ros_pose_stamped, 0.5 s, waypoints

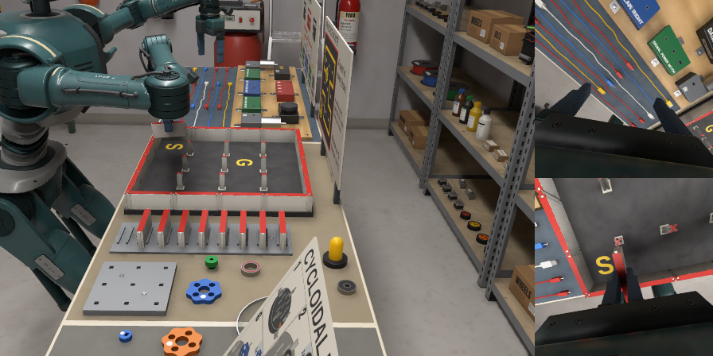R 306 26 943, 9 0 -100, 0 -100 0, 11. L 386 438 1038, 0 0 -100, 57 -82 0, 110. Base. Camera 532 -1289 1448, 3 89 -45, 100 -2 3
right_pose: {position: {x: 0.3063, y: 0.0260, z: 0.9434}, orientation: {x: -0.999, y: 0.001, z: -0.043, w: 0.000}}
right_gripper: {position: 0.0110}
left_pose: {position: {x: 0.3864, y: 0.4379, z: 1.0375}, orientation: {x: -0.954, y: -0.301, z: 0.000, w: 0.001}}
left_gripper: {position: 0.1100}
base: {forward: 0.0000, left: 0.0000, turn_left: 0.000}

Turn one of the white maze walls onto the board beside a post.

right_pose: {position: {x: 0.3083, y: 0.0260, z: 0.9334}, orientation: {x: -0.999, y: -0.003, z: -0.043, w: 0.000}}
right_gripper: {position: 0.0003}
left_pose: {position: {x: 0.3864, y: 0.4380, z: 1.0374}, orientation: {x: -0.955, y: -0.297, z: 0.002, w: 0.002}}
